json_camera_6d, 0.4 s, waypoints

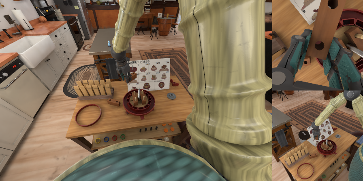R -72 -93 743, 13 56 82, 73 50 -47, 33. Base. Camera 704, 0 -69 -72
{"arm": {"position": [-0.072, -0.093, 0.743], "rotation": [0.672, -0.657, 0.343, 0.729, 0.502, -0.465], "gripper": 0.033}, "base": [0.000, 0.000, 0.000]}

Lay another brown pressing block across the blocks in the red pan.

{"arm": {"position": [-0.036, -0.047, 0.729], "rotation": [0.955, -0.297, 0.005, 0.224, 0.708, -0.669], "gripper": 0.024}, "base": [0.000, 0.000, 0.000]}
